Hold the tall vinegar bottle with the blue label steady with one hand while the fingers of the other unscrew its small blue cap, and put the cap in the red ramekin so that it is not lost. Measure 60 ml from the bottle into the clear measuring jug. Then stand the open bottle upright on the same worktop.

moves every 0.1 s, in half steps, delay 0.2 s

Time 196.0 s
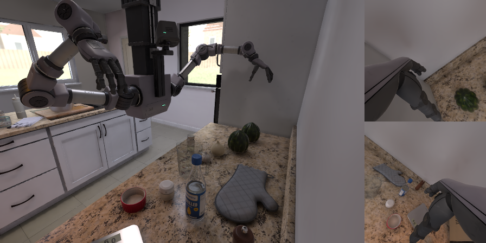C519 R445517379500600500583500445096t515488623i526605624m505606625r484606622l460602603e366525405 L627526526500600500417500556096t515512623i526395624m505394625r484394622l460398603e539481583

hold
B500499495
B500498484
B500496468
B501495453
B501493441
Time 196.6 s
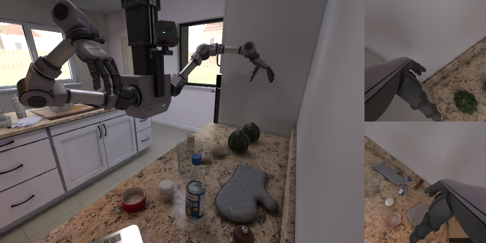C519 R438517379500600500581500441096t515488623i526605624m505606625r484606622l460602603e360525408 L627526517500600500420500559096t515512623i526395624m505394625r484394622l460398603e542481578

B501492433
B500491428
B500491429
B500492432
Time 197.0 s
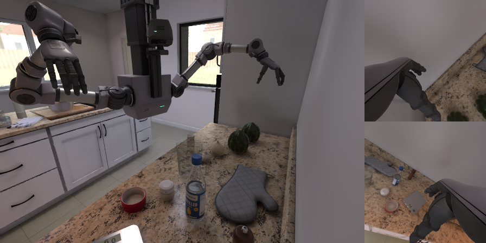C519 R410517380500600500568500427096t515488623i526605624m505606625r484606622l460602603e339526423 L621526480500600500432500573096t515512623i526395624m505394625r484394622l460398603e549481555

B500493441
B500495452
B501496468
B501498485
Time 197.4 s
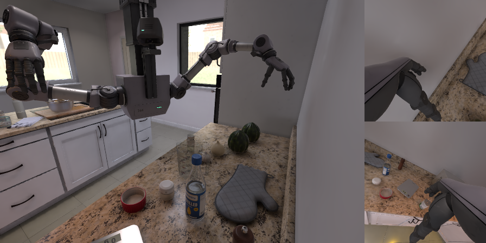C519 R384517386500600500554500416096t515488623i526605624m505606625r484606622l460602603e322526441 L609526446500600500446500584096t515512623i526395624m505394625r484394622l460398603e552481534

hold
hold
hold
hold
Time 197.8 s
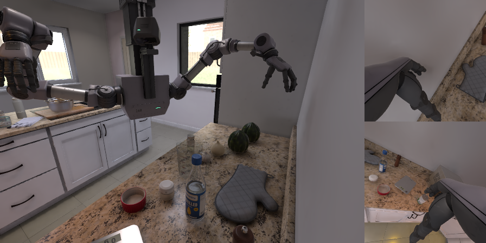C519 R381517387500600500552500414096t515488623i526605624m505606625r484606622l460602603e320526443 L608526442500600500449500586096t515512623i526395624m505394625r484394622l460398603e552481530

hold
R500498500e500498500 L500498500
R500490500e500490500 L500490500e500490500
R500476500e500476500 L500476500e500476500
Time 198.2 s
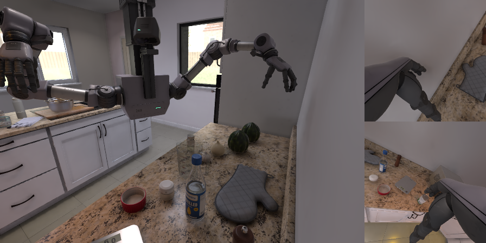C519 R381517387500600500552500414096t515488623i526605624m505606625r484606622l460602603e320525443 L608526442500600500449500586096t515512623i526395624m505394625r484394622l460398603e552481531

R500462500e497450512 L500462500e500462500
R500448500e495414542 L500450500e498456498
R500446500e497406546 L500446500e498454498
R502454500e499438518 L500454500e500458498
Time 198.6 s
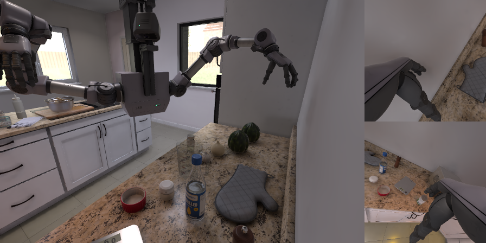C519 R380510387500600500552500414096t515488623i526605624m505606625r484606622l460602603e319514448 L608518442500600500449500586096t515512623i526395624m505394625r484394622l460398603e552474530

R502456498e500460496 L500458500e500458500
R500458498e500464494 L500460500e500458500
R500456500e500456502 L500458500e500458500
R500456500e500454504 L500458500e500458500
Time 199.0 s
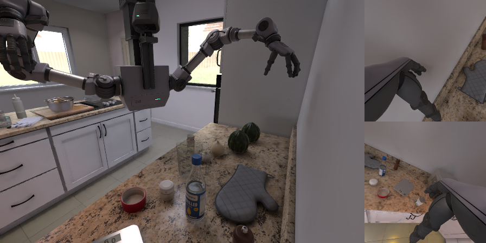C519 R381500387500600500552500414096t515488623i526605624m505606625r484606622l460602603e319502450 L607508442500600500449500586096t515512623i526395624m505394625r484394622l460398603e552464530

R500458500e500462496 L500460500e500458500
R500462500e499474486 L500462500e500458500
R500470500e503506456 L500468500e502460502
R500482500e505524450 L500482500e502474502
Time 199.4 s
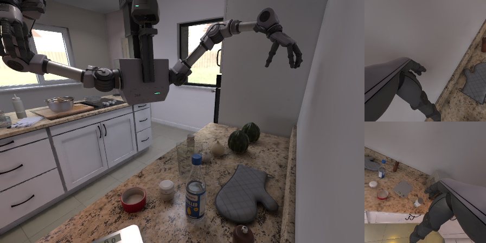C519 R380491387500600500552500414096t515488623i526605624m505606625r484606622l460602603e319494450 L607499442500600500449500586096t515512623i526395624m505394625r484394622l460398603e552455530

R502494500
hold
hold
hold
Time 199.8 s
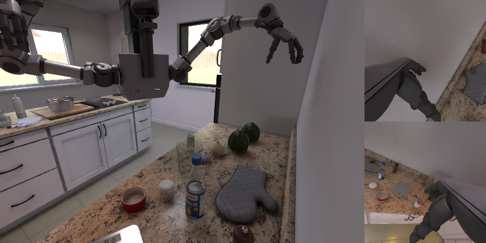C519 R381489387500600500552500414096t515488623i526605624m505606625r484606622l460602603e320497443 L607497442500600500449500586096t515512623i526395624m505394625r484394622l460398603e553452531

hold
R502502500 L500502502496502502500
R508504498500498498500 L498506504490506505500
R516508495500496496500 L497512508482510507500
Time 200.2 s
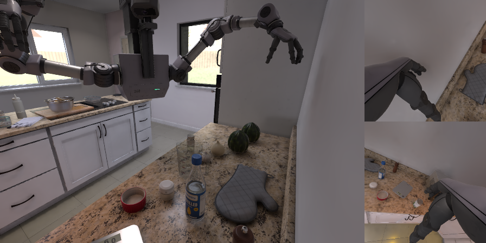C519 R381489387500600500552500414096t515488623i526605624m505606625r484606622l460602603e320497443 L607497442500600499449501586096t515512623i526395624m505394625r484394622l460398603e553452531

R522510493502494496500e505510484 L495516510473514512500
R530516492502490496500e505508486 L491520513461518514500
R537520490500488494500e512522469 L487524513451518517500
R547524487500486494500e512522469 L485524511443514518500
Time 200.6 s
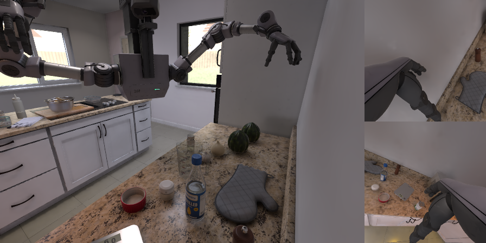C519 R385491385503600501556499417096t515488623i526605624m505606625r484606622l460602603e321500439 L606500443491598480457514589096t515512623i526395624m505394625r484394622l460398603e558459543

R549528487500486494500e519532459 L485522509439508516500
R551530487500484494500e532552440 L483524509439500516500
R557532484500482494500e544562429 L482528507441496518500
R559530484500482494500e546556437 L480530503449490519500
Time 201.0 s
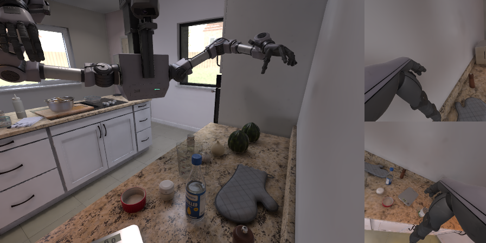C519 R396497383507600501564496424096t515488623i526605624m505606625r484606622l460602603e326509429 L602505444478579442459547579096t515512623i526395624m505394625r484394622l460398603e567481563

R561532484498482494500e550556441 L478536501455486521500
R563534484496482494500 L474544498463484522500
R561534486496482494500 L472548494473486524500
R567536486496480494500 L465554486480486525500
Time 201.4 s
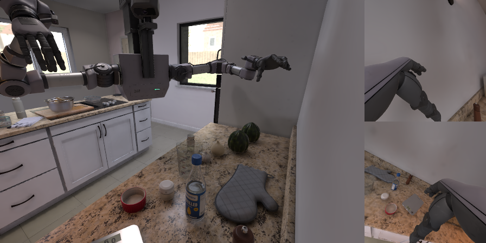C519 R409504379511599501574492433096t515488623i526605624m505606625r484606622l460602603e336521416 L597511443475552418445562556096t515512623i526395624m505394625r484394622l460398603e571514572

R569536486496480494500 L459560481488488525500
R569536484494482494500 L452564473497494522500
R571536484494484492500 L450566469501498520500
R577538485494484492500 L443570461505502520500
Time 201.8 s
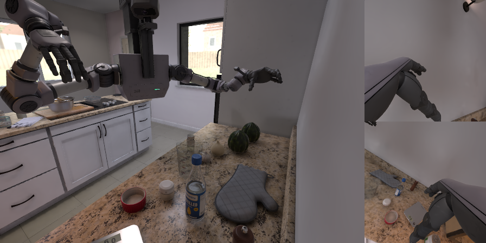C519 R423512376515599499582487444096t515488623i526605624m505606625r484606622l460602603e353535406 L588523439474539412430555545096t515512623i526395624m505394625r484394622l460398603e566549566

R581540485494484492500 L439574456511508519500
R585542485493484490500 L437576446515514517500
R585542487495486488500 L438576438517518515500
R583542487495490490500 L440576430517522515500
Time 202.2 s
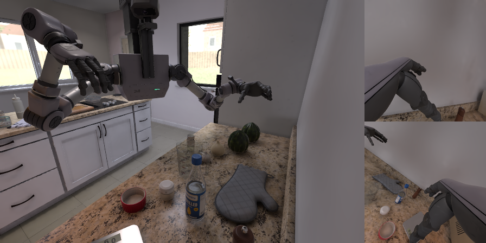C519 R441520372522598497587479455096t515488623i526605624m505606625r484606622l460602603e376551401 L575538430464540416426542552096t515512623i526395624m505394625r484394622l460398603e552576548

R585542489496492492500 L443576423517526513500
R582542491498494492500 L449572419515528509500
R580542493500494492500 L451570415515530509500
R574540493 L452568413513532511500
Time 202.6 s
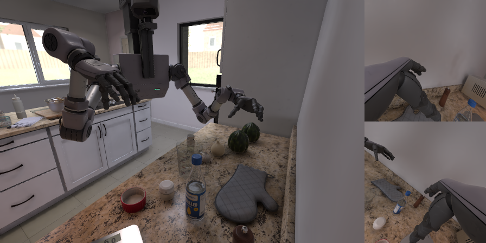C519 R459529370529596497588472462096t515488623i526605624m505606625r484606622l460602603e402563405 L562554414445545429434529569096t515512623i526395624m505394625r484394622l460398603e537588523

R576540495500498496500 L454568409511532511500
R572536496 L456564409509530509500
R568536496498498500500 L454562413509528509500
R562534498 L457558421509526511500
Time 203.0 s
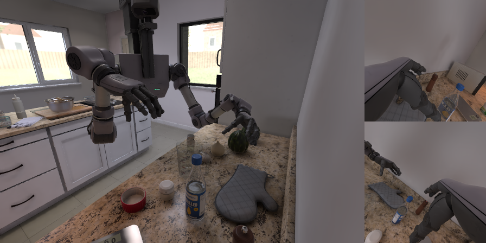C519 R475537369532595498588470463096t515488623i526605624m505606625r484606622l460602603e423569414 L550568395427544448451518585096t515512623i526395624m505394625r484394622l460398603e529586501

R560532500498500502500 L457556425507524512500
R556528501498500504500 L460550432507522510500
R552526501498500504500 L462546440507518510500
R548524501496500504500 L467544448507514510500
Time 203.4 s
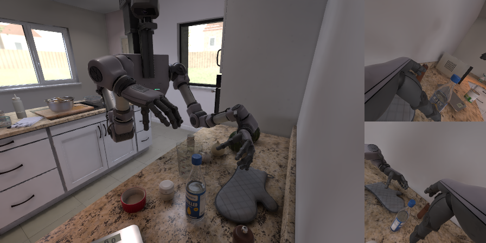C519 R488544368530595497589471464096t515488623i526605624m505606625r484606622l460602603e437569423 L540579380415540466467511594096t515512623i526395624m505394625r484394622l460398603e526577485

R546524501496500504500 L467542456505512510500
R542520499496500504500 L470536466505510510500
R536516500496500506500 L474530472506508508500
R530514500496500506500 L479526479506504506500
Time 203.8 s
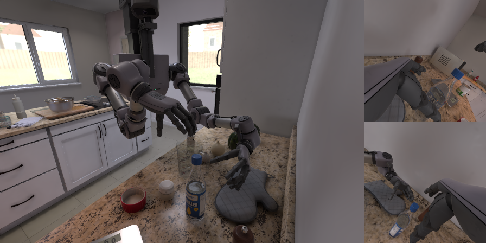C519 R498549368527596495590473465096t515488623i526605624m505606625r484606622l460602603e446568429 L532587371409533476477506597096t515512623i526395624m505394625r484394622l460398603e527567474

R526512500496498504500 L481520485504502506500
R520508501496500502500 L486516493504502504500
R514506501496500502500 L490512495502502502500
R510504499 L494508496502502502500
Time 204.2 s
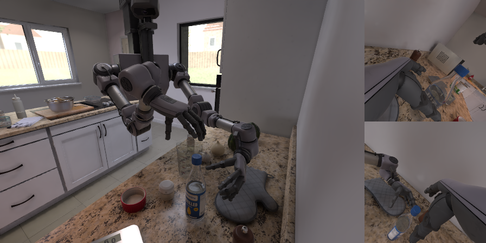C519 R503552368523597493591475466096t515488623i526605624m505606625r484606622l460602603e451566432 L527591367407530480480501598096t515512623i526395624m505394625r484394622l460398603e528560469

R506504500 L496506498
hold
hold
R500500500
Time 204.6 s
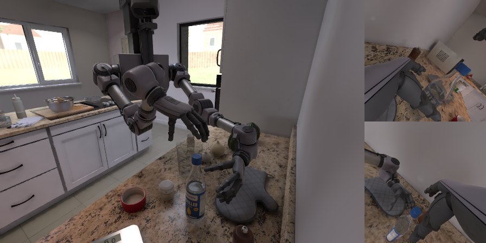C519 R505553368523597492591476466096t515488623i526605624m505606625r484606622l460602603e452566433 L526593367406529482481500598096t515512623i526395624m505394625r484394622l460398603e528556467

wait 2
Rr500499500
Rr502480500l502492504
Rr504448487l508464505
Rr505439457l512440485
Rr502461448l510449457
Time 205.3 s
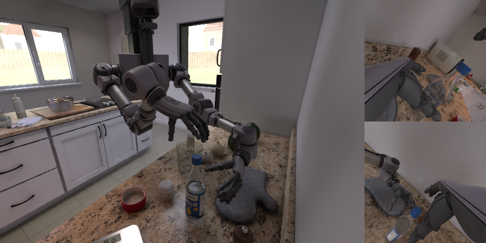C519 R505553368523597492591476466096t515488623i526605624m505606625r485591622l462596606e452566433 L526593367406529482481500598096t515512623i526395624m505394625r484394622l460398603e528556467

Rl504477454
Rr500500486l500498476
Rr500500495l500500493
Rt500501501i500499501m500498500l500500497
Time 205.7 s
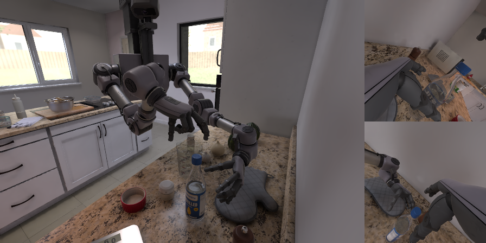C519 R505553368523597492591476466096t515488623i526605624m505606625r489540570l473537564e452566433 L526593367406529482481500598096t515512623i526395624m505394625r484394622l460398603e528556467

R502502500500502502500t500505501i500495501m500495500 L496502498
R504504498500502504500t500508501i499492501m500492500 L490508497
R508508496502504506500t500509501i499492500m500490500 L482514495500498500500
R510512493504508508500t500510500i500495498m500490500 L471520492
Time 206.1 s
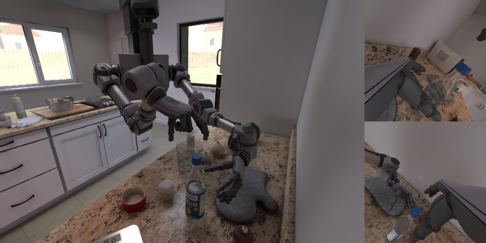C519 R505553368522597492591476466096t515490623i526602626m505604625r489540566l473537560e452566433 L526593367406529482481500598096t515512623i526395624m505394625r484394622l460398603e528556467

R514516493507512512500t500510500i500497498m500489500 L461526490500498500500
R517518489507514514500t500511500i500496499m500489500 L457526489
R519520489505514514500t500511500i499493500m500489500 L457526489500498500500
R517520491505514514500t500505500i499490500m500495500 L457524489
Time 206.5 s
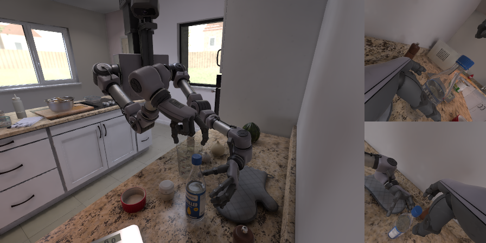C519 R507556366515599495590484459071t515504624i525592625m505589625r489540566l473537560e456562434 L519598365406529480479500598096t515512623i526395624m505394625r484394622l460398603e524559467

R515518491505514514500t500504500i499494500m500495500 L459520491
R513514491505512512500t500503500i500495500 L465514492
R512514493504508508500t499500500i500499500m500499500 L472514494
R508510496502506506500t500507499i500496499m500496499r500500499l500500499 L478510495
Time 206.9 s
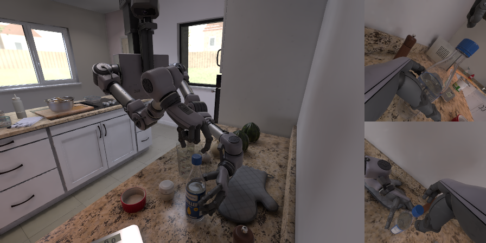C519 R510560364504600498586495449053t515512624i524582625m505580625r489540566l473537560e459559434 L511602363407529480479500598096t515512623i526395624m505394625r484394622l460398603e519560466

R506506496502504504500t500501500i500499500m500499500r500501500l500500499 L486504495
R504504498500504502500t500503500i500498500m500498500 L492504499
Rt500499500m500501500l500500501 L496502500
R500502502500500500500m500501500
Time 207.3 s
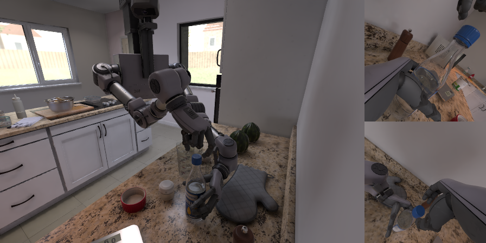C519 R512562363500600500584500446047t515516624i523579625m505577625r489540566l473537559e460557434 L506604362407529480479500598096t515512623i526395624m505394625r484394622l460398603e518560465

R500500500t500499500r500499500
hold
hold
hold
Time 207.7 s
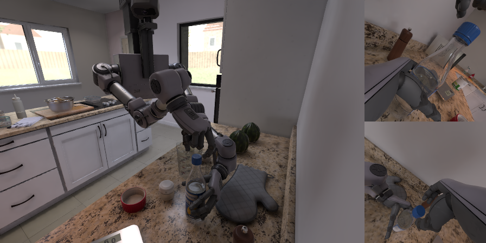C519 R512562363500600500584500445047t515516624i523578625m505578625r489540566l473537560e460557434 L506604362407529480479500598096t515512623i526395624m505394625r484394622l460398603e517561465

Lt500497501i500503501m500503500r500504500l501502501
Lt500496501i500505501m500505500r500505500l501503502
Lt500495501m500505500r500505500
Lt500495501i500505500m500505500r500505500
Lt500494500i500505500m500505500r500505500l500502501
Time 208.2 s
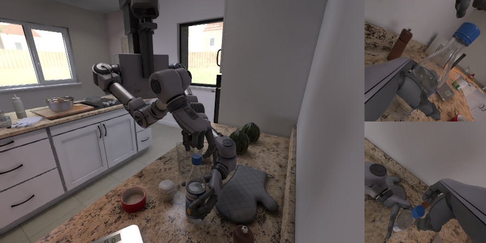C519 R512562363500600500584500445047t515515624i523578625m505578625r489540566l473537560e460557434 L506604362407529480479500598094t515508624i525400626m505398625r484399622l461401605e517561465

Li500505500m500505500r500505500l501502501
Lt500496500i500504500m500505500r500505500l501503501
Lt500495500i500504500m500505500r500505500
Lt500495500i500504500m500505500r500505500
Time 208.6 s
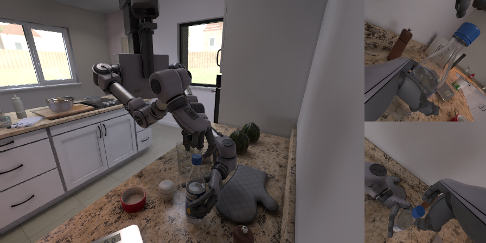C519 R512562363500600500584500445047t515515624i523578625m505578625r489540566l473537560e460557434 L506604362407529480479500598081t515501624i525406626m505405625r485405622l462404606e517561465

Lt500496500i500504500m500505500r500505500l500501501
Lt500496500i500504500m500505500r500505500l501504502
Lt500496500i500504500m500505500r500505500l502507503
Lt500496500i500504500m500505500r500505500l500501500
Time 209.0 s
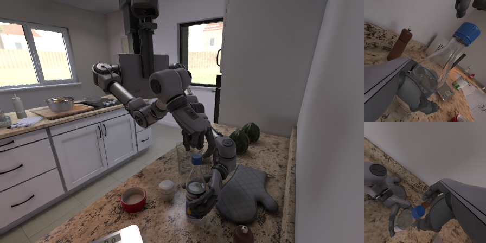C519 R512562363500600500584500445047t515515624i523578625m505578625r489540566l473537560e460557434 L506604362407529480479500598071t515497625i524410626m505410625r485411622l462405607e517561465

Lt500496500i500505500m500505500r500505500l500501500
Lt499496500i500505500m500505500r500505500l501503501
Lt499496500i500505500m500505500r500505500l500499500
Lt500496500i500505500m500505500r500505500
